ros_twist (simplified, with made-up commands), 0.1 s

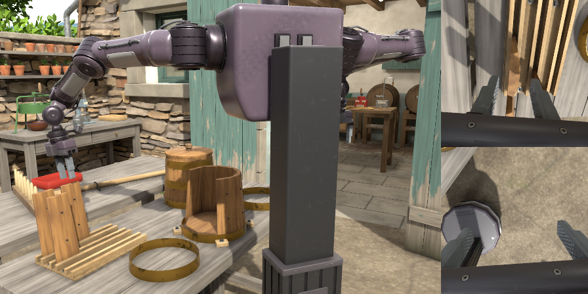R 404 -456 323, 0 1 -100, -5 -100 -1, 110. L 490 562 258, -9 -13 -99, -77 -62 15, 40. Base. Camera -846 451 594, 93 -31 -19, -32 -95 -1

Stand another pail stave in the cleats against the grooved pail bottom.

right_twist: {linear: {x: 0.000, y: 0.000, z: 0.000}, angular: {x: 0.00, y: 0.00, z: 0.00}}
right_gripper: {position: 0.110}
left_twist: {linear: {x: -0.003, y: -0.007, z: -0.050}, angular: {x: 0.00, y: 0.00, z: 0.00}}
left_gripper: {position: 0.040}
cmd_vel: {linear: {x: 0.000, y: 0.000}, angular: {z: 0.00}}
